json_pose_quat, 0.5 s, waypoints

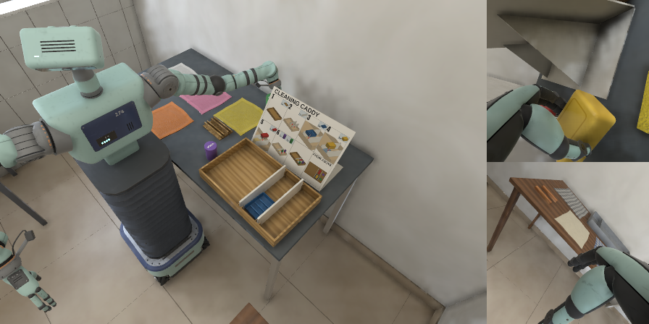R 365 -424 1003, 0 0 -100, 100 0 0, 81, tips 13 -10 103, 18 89 104, 3 90 105. L 211 772 873, 9 23 -97, -94 35 0, 50, tips 13 -8 105, 17 -71 105, 3 -71 105. Base. Camera 908 -165 1858, -45 43 -78, 69 72 0
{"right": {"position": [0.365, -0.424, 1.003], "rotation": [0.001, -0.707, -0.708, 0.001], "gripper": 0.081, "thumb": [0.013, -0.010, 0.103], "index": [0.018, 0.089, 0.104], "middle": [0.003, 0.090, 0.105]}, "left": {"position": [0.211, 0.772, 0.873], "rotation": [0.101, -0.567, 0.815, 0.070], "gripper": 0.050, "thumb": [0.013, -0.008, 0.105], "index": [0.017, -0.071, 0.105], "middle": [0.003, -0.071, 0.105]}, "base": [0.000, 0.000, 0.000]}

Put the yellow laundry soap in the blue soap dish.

{"right": {"position": [0.363, -0.424, 1.003], "rotation": [0.001, -0.707, -0.708, 0.000]}, "left": {"position": [0.112, 0.643, 0.932], "rotation": [0.082, -0.604, 0.790, 0.062], "gripper": 0.035, "thumb": [0.015, -0.039, 0.098], "index": [0.017, -0.048, 0.101], "middle": [0.003, -0.061, 0.103]}}
